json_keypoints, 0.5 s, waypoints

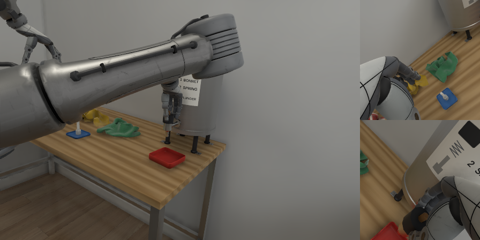R 711 -81 981, 0 -1 -100, 95 30 -1, 36, tips 15 26 134, 25 79 135, 6 78 135, -11 73 132. L 436 355 1133, 0 0 -100, -100 0 0, 104, tips 9 10 133, 25 -112 135, 6 -113 135, -11 -113 131. Camera 39 -595 1226, 79 54 -29, 58 -81 10
{"right": {"points": [711.6, -80.1, 1101.3, 684.5, -89.8, 981.5, 737.6, -72.8, 981.1], "thumb": [14.7, 26.4, 133.5], "index": [24.6, 78.9, 135.4], "middle": [6.0, 78.0, 135.4], "ring": [-11.2, 72.7, 131.5]}, "left": {"points": [436.4, 355.6, 1253.2, 374.3, 355.3, 1133.3, 498.0, 355.3, 1133.1], "thumb": [8.8, 9.9, 133.1], "index": [24.9, -112.5, 134.8], "middle": [6.5, -112.5, 135.3], "ring": [-11.4, -113.2, 131.3]}}

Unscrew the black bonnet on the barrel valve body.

{"right": {"points": [712.0, -81.3, 1101.5, 695.1, -92.7, 981.5, 728.4, -69.3, 981.5], "thumb": [17.2, 57.5, 123.0], "index": [23.5, 58.9, 130.4], "middle": [6.1, 66.4, 131.5], "ring": [-11.1, 73.2, 131.5]}, "left": {"points": [435.7, 356.2, 1253.2, 373.7, 356.1, 1133.3, 497.4, 356.1, 1133.1]}}
